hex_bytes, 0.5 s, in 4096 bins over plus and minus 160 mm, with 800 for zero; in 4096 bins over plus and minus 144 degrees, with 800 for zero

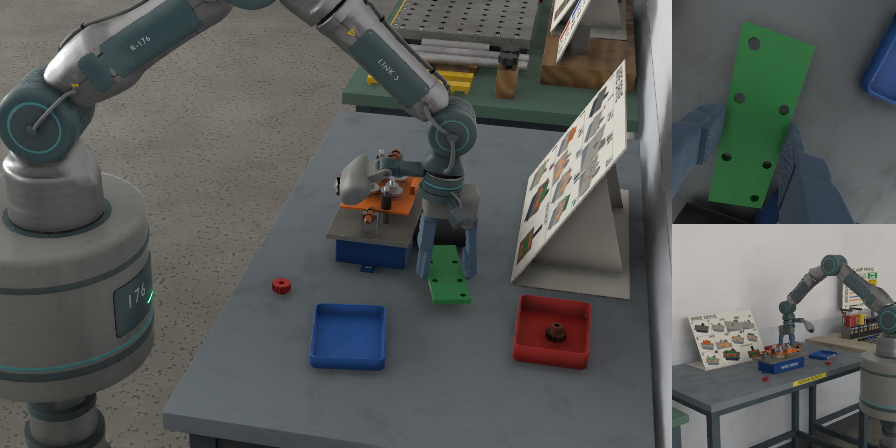R 164 893 1561, -9 100 0, -99 -9 -5, 57. Base. Camera 941, 1 46 89, 100 -2 0

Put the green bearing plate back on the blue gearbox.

77C8635C07FE80080D7A5800800800
